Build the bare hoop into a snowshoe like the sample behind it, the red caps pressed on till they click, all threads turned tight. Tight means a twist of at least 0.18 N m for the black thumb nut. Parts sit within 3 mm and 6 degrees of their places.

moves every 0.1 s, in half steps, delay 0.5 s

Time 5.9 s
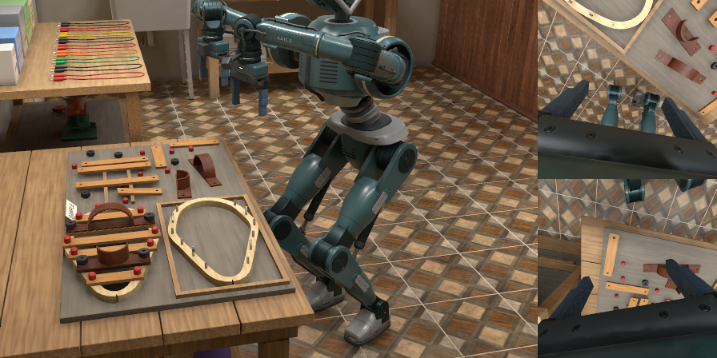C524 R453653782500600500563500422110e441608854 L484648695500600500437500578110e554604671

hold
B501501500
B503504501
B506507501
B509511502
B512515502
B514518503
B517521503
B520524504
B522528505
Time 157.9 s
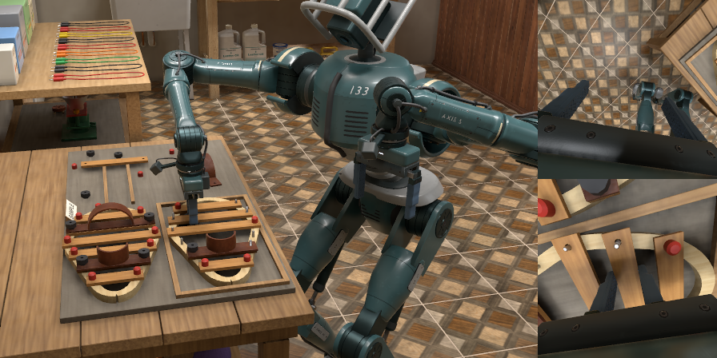C524 R449705646500600500476500597033e435625715 L554648550500600500430500571110e625617559

R499482501
R494464505500500500505
R476452527
R454452554e512480570
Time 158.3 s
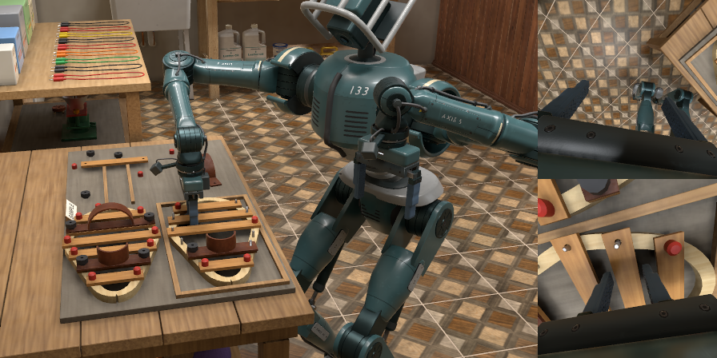C524 R449705646500600500476500597045e435625715 L554648550500600500430500571110e625617559

R435466580
R421482595
R418494600
R416498602501500501500
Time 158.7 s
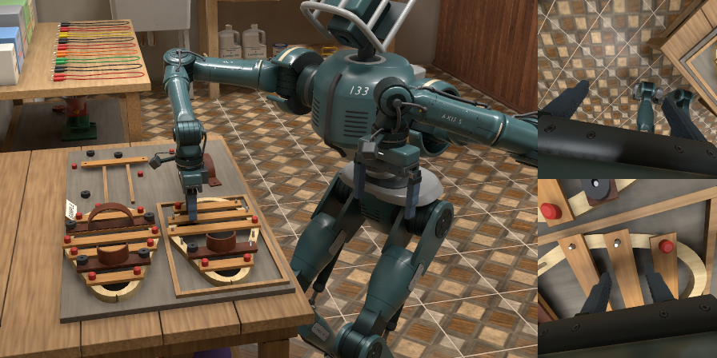C524 R447698649500600500476500597050e436623720 L554648550500600500430500571110e625617559

R416500602
R416500602
R415500603
R417500599
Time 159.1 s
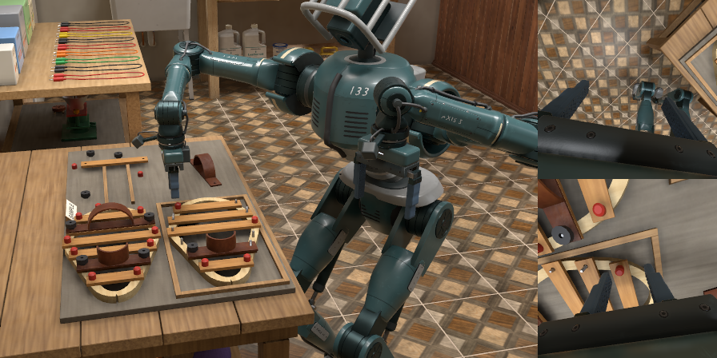C524 R431693668501600499476501597050e441624740 L554648550500600500430500571110e624617559

R417500599
R416500602501498501500
R418500600
R418500597
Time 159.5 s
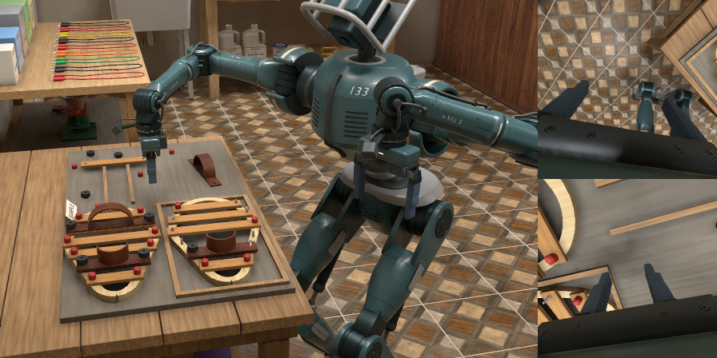C524 R414693690500600499476501597050e449629755 L554648550500600500430500571110e624617559

R417500599
R417502596e482490476
R424504589e475484466 Le501496501
R435508574
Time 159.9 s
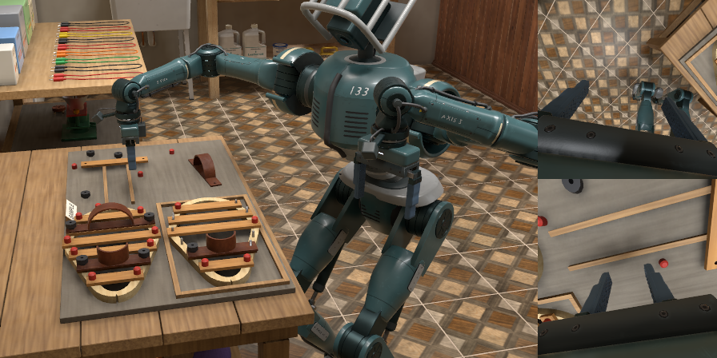C524 R396693712500600499475501597050e453630760 L554648550500600500430500571110e624617559

R450512552
R470520529
R485514511
hold
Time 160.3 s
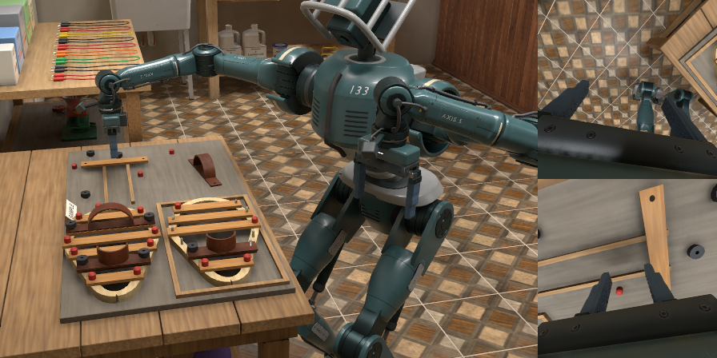C524 R380694734501600499475501597050e450629755 L554648550500600500430500571110e625616559

R500500500
R500500500
hold
R500510497
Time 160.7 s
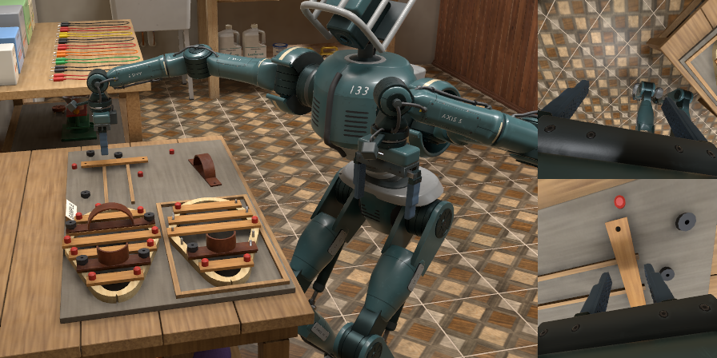C524 R372697742500600500475500597050e445629749 L554648550500600500430500571110e625617559

R501522499
R500534500
R500538500
R500534500
R500526500
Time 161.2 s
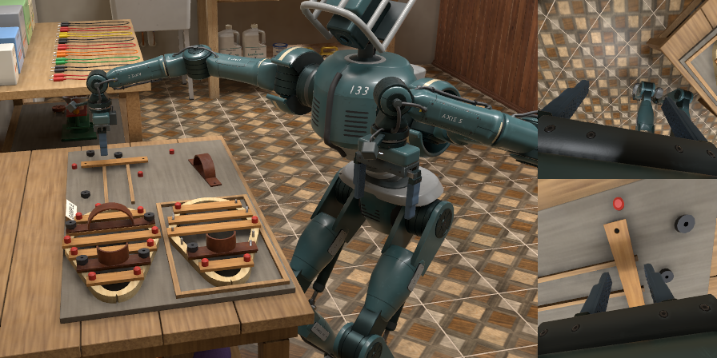C524 R372697742500600500475500597050e445629749 L554648550500600500430500571110e625617559

R500514500
hold
hold
R500500500500500500460
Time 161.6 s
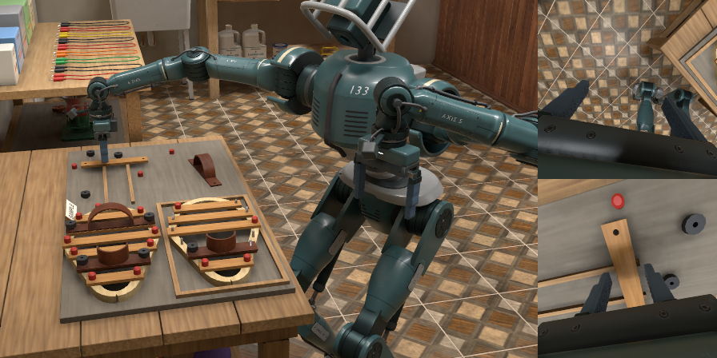C524 R372704742500600500475500597050e444631747 L554648550500600500430500571110e625617559

R500500500500500500460
R500500500500500500460
R500502500500500500465
hold
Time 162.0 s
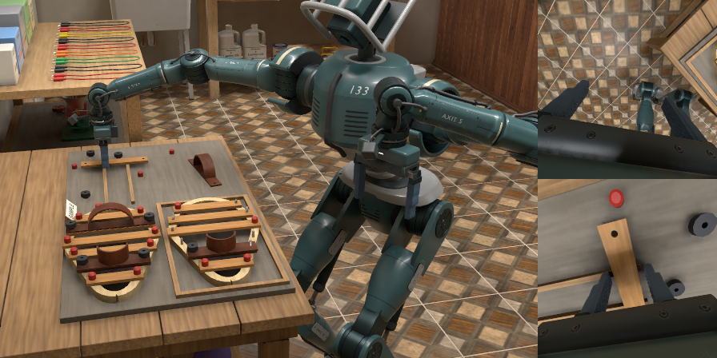C524 R372707742500600500475500597050e444631747 L554648550500600500430500571110e625617559

hold
hold
hold
R500482500
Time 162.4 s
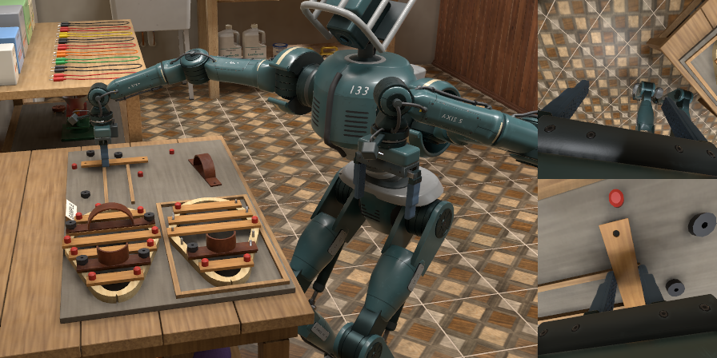C524 R372707742500600500475500597033e444631747 L554648550500600500430500571110e625617559

R502462496
R518444476
R537438451
R555450424
R569472403
R578490392
